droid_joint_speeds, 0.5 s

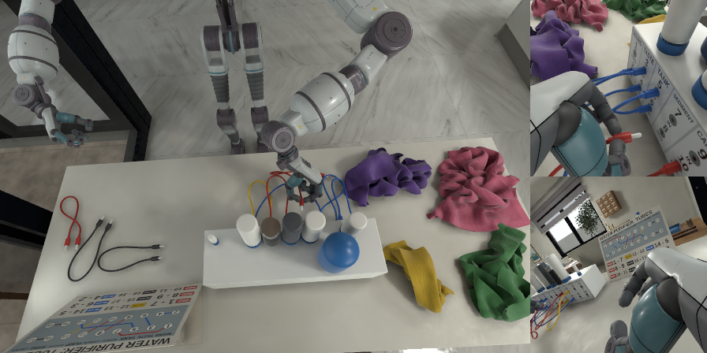R joints -27 66 16 97 -23 46 142, 475 -482 182, 9 90 -43, 99 -1 17, 11, tips 24 36 133, 26 81 135, 8 54 93. L joints 68 43 -81 100 30 -90 162, 732 243 85, 50 -20 -84, 0 -97 23, 0, tips 25 -42 133, 27 -70 136, 9 -56 79. Torso joints 554. Base. Camera 1056 153 970, -43 -3 -90, 4 100 -5

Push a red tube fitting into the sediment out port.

[0.01, 0.00, -0.01, 0.00, 0.00, 0.00, 0.00, 0.90, 0.000, 0.000, 0.000, 0.000, 0.000, 0.000, 0.000, 0.000, 0.000, -0.24, -0.12, 0.23, -0.21, -0.17, 0.07, -0.09, 1.00, 0.000, 0.000, 0.000, 0.000, 0.000, 0.000, 0.000, 0.000, 0.000, 0.001, 0.000, 0.000, 0.000]
